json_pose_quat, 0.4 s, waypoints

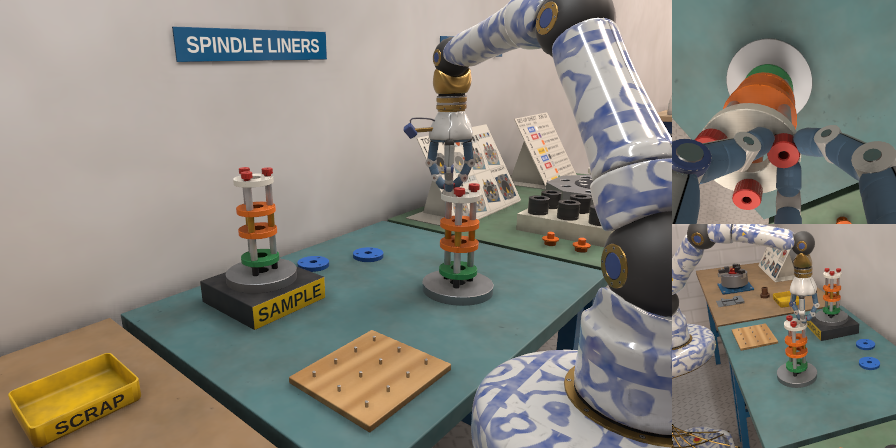R 514 -292 1056, 0 0 -100, 51 -86 0, 16, tips 0 -16 146, 13 9 147, -12 11 146. Base. Camera -55 589 1289, 69 -66 -29, -70 -71 -4
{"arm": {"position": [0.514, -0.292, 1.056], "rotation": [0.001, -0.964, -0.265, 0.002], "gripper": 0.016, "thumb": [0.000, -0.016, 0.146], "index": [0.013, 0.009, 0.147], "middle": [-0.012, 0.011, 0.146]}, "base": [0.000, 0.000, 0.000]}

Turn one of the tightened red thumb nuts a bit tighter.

{"arm": {"position": [0.514, -0.292, 1.058], "rotation": [0.001, -0.965, -0.263, 0.002], "gripper": 0.024, "thumb": [0.000, -0.022, 0.145], "index": [0.018, 0.012, 0.146], "middle": [-0.016, 0.013, 0.146]}}
